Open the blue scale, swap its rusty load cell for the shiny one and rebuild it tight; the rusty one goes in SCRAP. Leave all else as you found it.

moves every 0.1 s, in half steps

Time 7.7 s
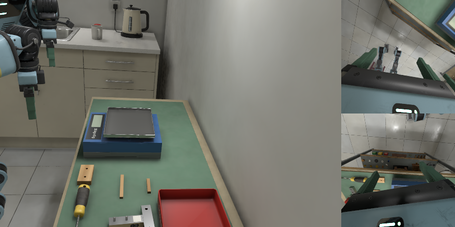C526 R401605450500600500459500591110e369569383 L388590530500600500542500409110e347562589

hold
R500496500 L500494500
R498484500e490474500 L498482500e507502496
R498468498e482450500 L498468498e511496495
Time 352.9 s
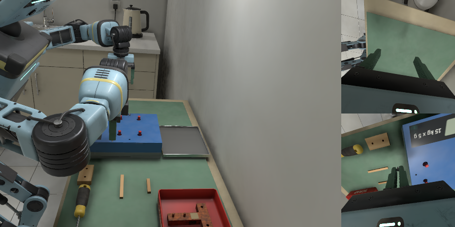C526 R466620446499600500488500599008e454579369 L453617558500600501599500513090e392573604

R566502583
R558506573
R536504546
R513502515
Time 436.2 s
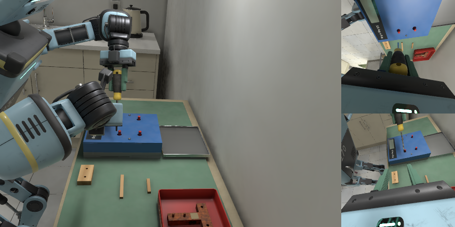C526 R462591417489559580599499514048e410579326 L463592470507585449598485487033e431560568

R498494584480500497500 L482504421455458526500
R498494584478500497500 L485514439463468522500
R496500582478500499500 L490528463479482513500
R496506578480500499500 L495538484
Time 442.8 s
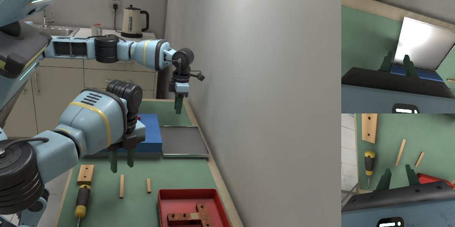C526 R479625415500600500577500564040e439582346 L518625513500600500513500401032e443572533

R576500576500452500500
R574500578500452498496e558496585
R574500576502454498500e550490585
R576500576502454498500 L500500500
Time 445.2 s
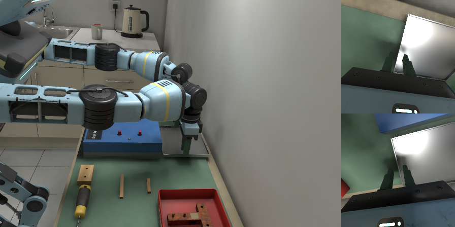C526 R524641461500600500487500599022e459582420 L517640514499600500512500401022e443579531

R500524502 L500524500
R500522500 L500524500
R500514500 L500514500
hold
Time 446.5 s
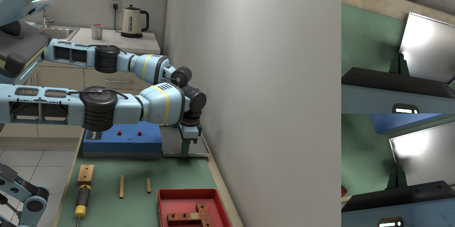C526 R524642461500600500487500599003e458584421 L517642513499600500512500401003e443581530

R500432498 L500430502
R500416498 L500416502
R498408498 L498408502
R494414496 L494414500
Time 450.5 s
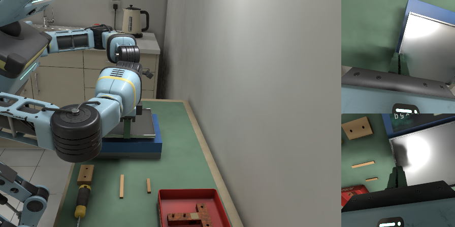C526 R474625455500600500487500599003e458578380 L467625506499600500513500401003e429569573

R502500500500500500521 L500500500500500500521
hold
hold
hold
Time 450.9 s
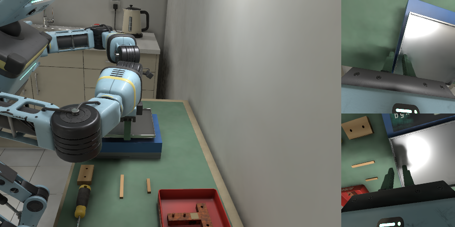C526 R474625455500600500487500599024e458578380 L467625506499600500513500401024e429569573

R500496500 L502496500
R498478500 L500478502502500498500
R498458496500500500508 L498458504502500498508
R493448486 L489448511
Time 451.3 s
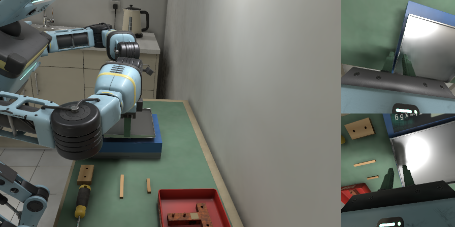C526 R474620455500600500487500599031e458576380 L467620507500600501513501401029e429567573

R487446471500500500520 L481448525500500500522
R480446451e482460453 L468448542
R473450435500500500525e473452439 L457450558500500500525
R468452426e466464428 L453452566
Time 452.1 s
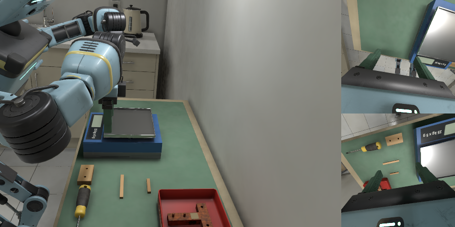C526 R464599429500600500487500599090e445562356 L450599529500600500513500401090e410560593

R493490486e487490483
Re500496502 L502500500
hold
hold
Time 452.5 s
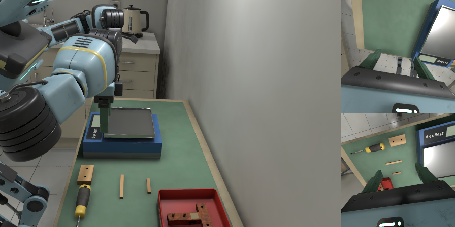C526 R463598427500600500487500599090e443561354 L449598531500600501513501401090e408559594

hold
hold
hold
hold
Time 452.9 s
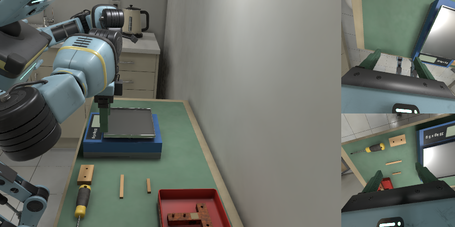C526 R463598427500600500487500599090e443561354 L449598531500600501513501401090e408559594

hold
hold
hold
hold
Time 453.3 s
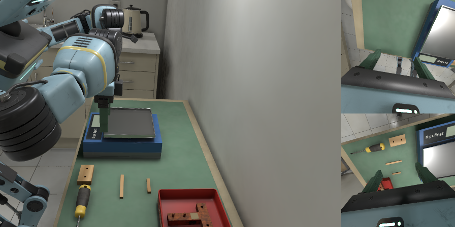C526 R463598427500600500487500599090e443561354 L449598531500600501513501401090e408559594

done
